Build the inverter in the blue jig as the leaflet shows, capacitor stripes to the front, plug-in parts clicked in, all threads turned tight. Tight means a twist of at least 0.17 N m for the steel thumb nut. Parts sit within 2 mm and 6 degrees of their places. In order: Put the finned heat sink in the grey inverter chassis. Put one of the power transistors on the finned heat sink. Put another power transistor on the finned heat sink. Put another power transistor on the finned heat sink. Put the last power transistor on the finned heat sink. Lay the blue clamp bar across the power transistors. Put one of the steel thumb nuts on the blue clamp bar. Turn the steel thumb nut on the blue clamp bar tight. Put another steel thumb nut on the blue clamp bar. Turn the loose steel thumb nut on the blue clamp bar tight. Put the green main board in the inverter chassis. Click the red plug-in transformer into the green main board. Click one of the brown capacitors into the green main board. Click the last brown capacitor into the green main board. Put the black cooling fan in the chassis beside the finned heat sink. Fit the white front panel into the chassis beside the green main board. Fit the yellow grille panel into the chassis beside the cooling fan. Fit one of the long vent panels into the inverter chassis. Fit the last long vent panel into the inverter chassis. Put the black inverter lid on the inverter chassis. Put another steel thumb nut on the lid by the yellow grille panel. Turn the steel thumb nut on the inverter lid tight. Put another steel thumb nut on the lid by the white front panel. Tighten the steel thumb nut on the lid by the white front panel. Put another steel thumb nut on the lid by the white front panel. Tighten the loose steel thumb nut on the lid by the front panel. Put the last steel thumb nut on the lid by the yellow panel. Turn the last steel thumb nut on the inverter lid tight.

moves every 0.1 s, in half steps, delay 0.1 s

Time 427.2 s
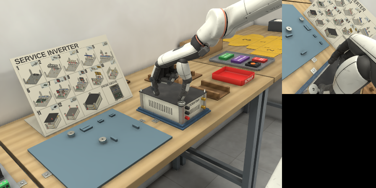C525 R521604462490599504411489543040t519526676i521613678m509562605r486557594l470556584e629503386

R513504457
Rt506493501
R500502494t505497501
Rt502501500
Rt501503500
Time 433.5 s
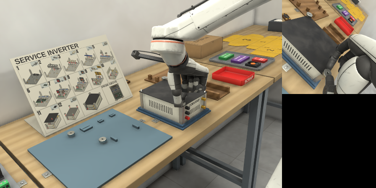C525 R531609454502600503552496586006t518546655i528583658m509564589r485561579l469559572e608504396

Rt500499500i500501500
hold
Rt500497500i500502500
Rt500496500i500502500
Rt500494500i499506500m500500502r500499501l500499501
Rt503493500i498510499m500499508r500498506l501498505
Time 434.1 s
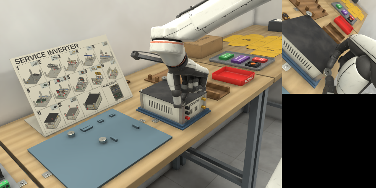C525 R531609453502600503553497585009t518544655i528585658m509564589r485561579l469559572e608504396

Rt504497500i497507499m500499508r500498505
Rt505499500m500500509r500498509l501498508
Rm500500508r500499506l500499505
Rm500499507r500500505l500500504
R500496500m500499505r500500503l501500502
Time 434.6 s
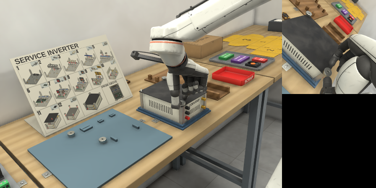C525 R531609453502600503553497585018t523539655i525594657m509563600r486558589l469556580e608504396

R489486497500496500500r500500503l501500502
R470476490500492500500l501500502
R440486480500484500500r500499502l501500502
R410504470498476501500r500499502l501499501
R389518463498474501500l501499501
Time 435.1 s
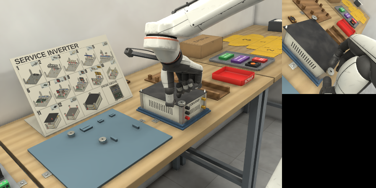C525 R523606451502600503547497588017t524539655i525594657m509562605r486558593l469556583e605505396

R383522461499472502500
R385524462499470502500
R387524462497470503500
R389526461497470503500
R391526463497472505500
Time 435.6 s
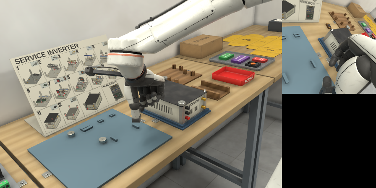C525 R492612440503600502523498597017t524539655i525594657m509562605r486557594l470555584e584511396

R410524470497476505500
R431520478497482505500
R459514487497488505500
R477508492
R491502498499496504500
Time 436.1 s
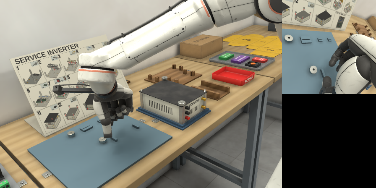C525 R470619433502600500503500600017t524539655i525594657m509562605r486557594l470555584e570520395

hold
hold
hold
hold
hold
hold
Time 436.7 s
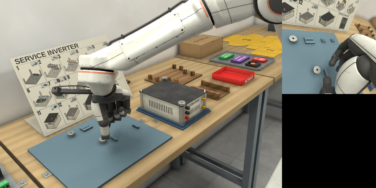C525 R468620432500600500501500600017t524539655i525594657m509562605r486557594l470555584e570520395

R504496501
hold
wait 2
R485518506t500499500i499502500
R472540512
R476550511
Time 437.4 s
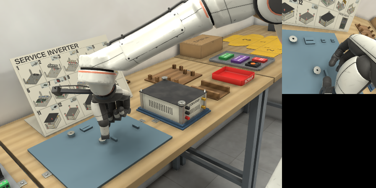C525 R467621433500600500501500600018t524539655i524594657m509562605r486557594l470555584e569521395

R487540506
R497526503
R501518502
hold
R502500499
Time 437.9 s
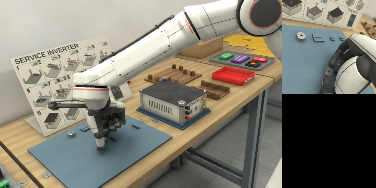C525 R463631435501600500502500600019t524538655i524596656m509562605r486557594l470555584e563526396

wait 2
Rt501503500i500497500
Rt501506500i501495500
Rt501505500
Ri500496501
Ri500496501
